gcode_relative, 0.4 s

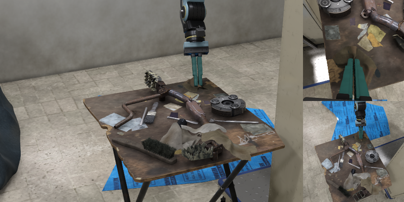R 496 -233 16, 17 50 -85, 95 -31 0, 3. Camera 1113 1072 638, -29 -85 -43, -94 34 -4

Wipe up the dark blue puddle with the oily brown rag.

G91 G1 X9.1 Y-10.2 Z0.0 A0.0 B0.0 C0.0 S5.5
